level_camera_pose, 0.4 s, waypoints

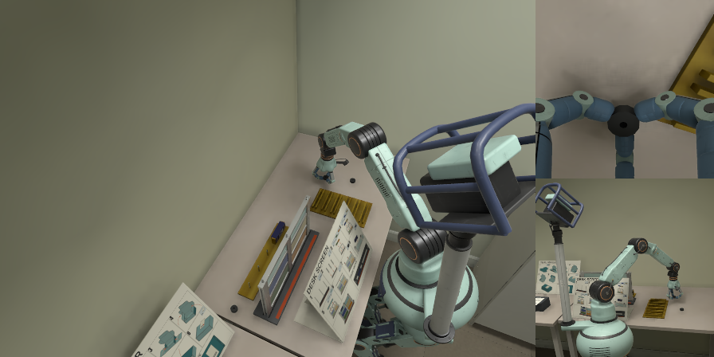R 193 1233 1166, 0 100 0, -58 0 -82, 21, tips 0 -19 131, 16 9 131, -16 9 131. Base. Camera 1266, -6 72 69, 100 8 0
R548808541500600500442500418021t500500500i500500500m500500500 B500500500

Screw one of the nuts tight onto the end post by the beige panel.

R538779515500600500452500412007t500506497i490495494m510494494
